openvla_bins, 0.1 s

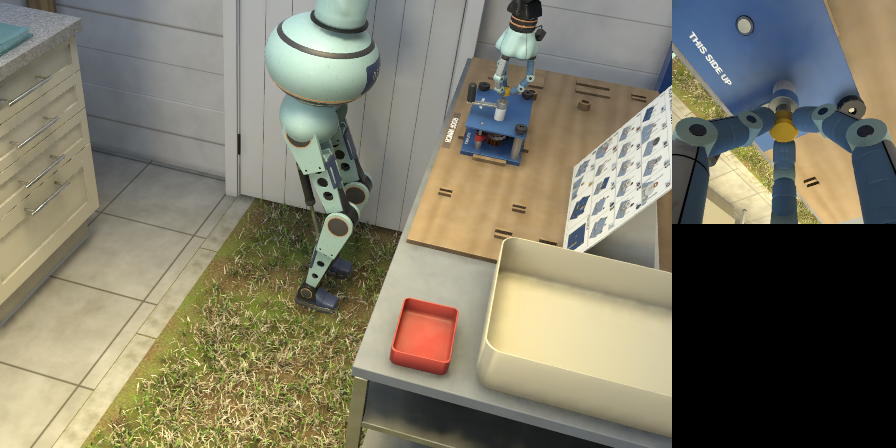R 406 -322 1742, -9 80 60, 23 60 -77, 16, tips 0 -16 146, 14 8 146, -14 9 146. Base. Camera 1755, 8 -80 -59

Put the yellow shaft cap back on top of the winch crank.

128 130 130 128 128 128 2 128 128 128 128 128 128 128 128 128 128 128 128
